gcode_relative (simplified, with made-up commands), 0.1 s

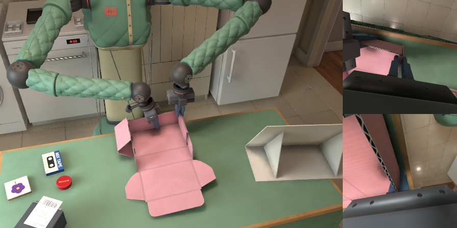R 724 102 30, 1 34 -94, -100 -2 -2, 3. L 741 201 101, 0 1 -100, -2 100 1, 10. Base. Camera 1851 -88 1092, -74 17 -66, 20 98 3

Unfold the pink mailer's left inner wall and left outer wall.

T1 G91 G1 X0.0 Y0.0 Z0.0 A0.0 B0.0 C0.0 S0.0
T2 G91 G1 X-0.2 Y0.0 Z1.0 A0.0 B0.0 C0.0 S5.9
